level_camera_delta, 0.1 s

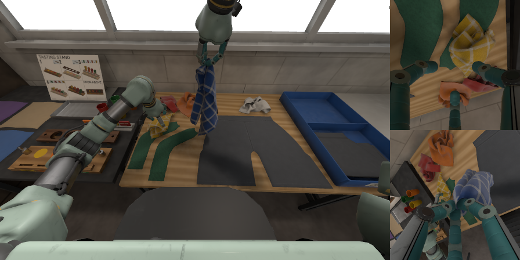R 33 172 453, -14 91 40, 28 42 -86, 0, tips 0 -6 148, 10 6 148, -4 3 148. L -186 480 500, 4 94 33, -100 4 1, 62, tips 0 39 147, 34 -19 147, -34 -20 147. Base. Head 0 49. Camera 1430, 0 75 66, 100 0 0

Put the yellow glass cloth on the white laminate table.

R500500500500500500533t500525484i469481475m530482474 L487519544504501497501t500500500i500500500m500500500 B500500500
